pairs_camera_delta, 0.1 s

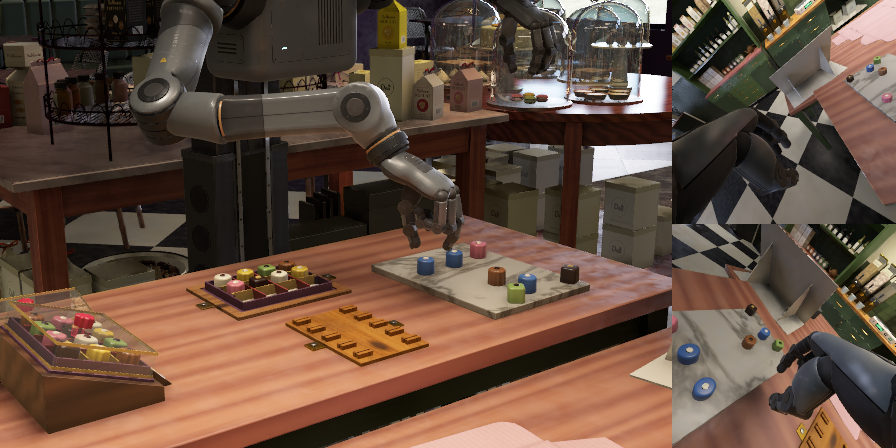R 140 24 1455, 2 96 27, 90 10 -43, 18, tips 17 22 124, 26 70 125, 6 44 75, -13 40 67. L 356 -300 1876, 1 96 27, -72 -18 67, 32, tips 17 -23 124, 26 -71 125, 6 -71 124, -15 -72 121. Camera 506, -1 -96 -27

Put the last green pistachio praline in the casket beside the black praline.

R: position x=+50 y=+4 z=-18 rotation rx=-0.5 ry=+0.6 rz=-0.3 grip=+1 thumb thumb_x=+0 thumb_y=+0 thumb_z=+0 index index_x=+0 index_y=+0 index_z=+0 middle middle_x=+0 middle_y=+0 middle_z=+0 ring ring_x=+0 ring_y=+0 ring_z=+0 | L: position x=+0 y=+0 z=+0 rotation rx=+0.0 ry=+0.0 rz=+0.1 thumb thumb_x=+0 thumb_y=+0 thumb_z=+0 index index_x=+0 index_y=+0 index_z=+0 middle middle_x=+0 middle_y=+0 middle_z=+0 ring ring_x=+0 ring_y=+0 ring_z=+0
